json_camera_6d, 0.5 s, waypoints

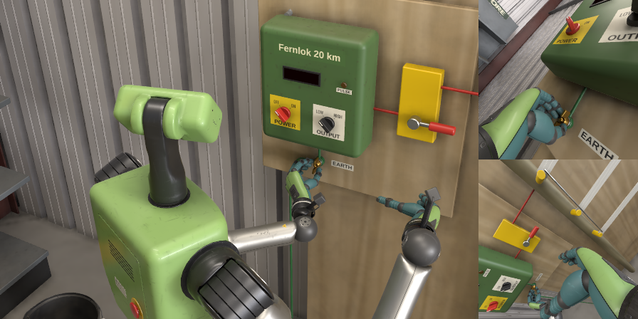R 368 91 1537, -42 -35 84, 89 1 45, 96, tips 15 -12 123, 21 106 124, 4 106 125, -13 107 122, -28 104 102. L 218 22 2001, 58 -47 67, 74 65 -19, 18, tips 15 -30 124, 21 -63 125, 4 -62 124, -12 -64 122, -27 -66 109. Camera 2081, -4 -84 -54
{"right": {"position": [0.368, 0.091, 1.537], "rotation": [0.168, -0.938, -0.302, 0.891, 0.014, 0.454], "gripper": 0.096, "thumb": [0.015, -0.012, 0.123], "index": [0.021, 0.106, 0.124], "middle": [0.004, 0.106, 0.125], "ring": [-0.013, 0.107, 0.122], "little": [-0.028, 0.104, 0.102]}, "left": {"position": [0.218, 0.022, 2.001], "rotation": [0.346, -0.601, -0.721, 0.737, 0.649, -0.188], "gripper": 0.018, "thumb": [0.015, -0.030, 0.124], "index": [0.021, -0.063, 0.125], "middle": [0.004, -0.062, 0.124], "ring": [-0.012, -0.064, 0.122], "little": [-0.027, -0.066, 0.109]}}

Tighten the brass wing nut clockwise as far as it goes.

{"right": {"position": [0.368, 0.091, 1.537], "rotation": [0.168, -0.938, -0.302, 0.891, 0.014, 0.454], "gripper": 0.096, "thumb": [0.015, -0.012, 0.123], "index": [0.021, 0.106, 0.124], "middle": [0.004, 0.106, 0.125], "ring": [-0.013, 0.107, 0.122], "little": [-0.028, 0.104, 0.102]}, "left": {"position": [0.215, 0.021, 2.002], "rotation": [0.797, 0.154, -0.584, 0.167, 0.873, 0.458], "gripper": 0.017, "thumb": [0.015, -0.032, 0.123], "index": [0.021, -0.063, 0.125], "middle": [0.004, -0.064, 0.125], "ring": [-0.012, -0.060, 0.122], "little": [-0.027, -0.062, 0.109]}}
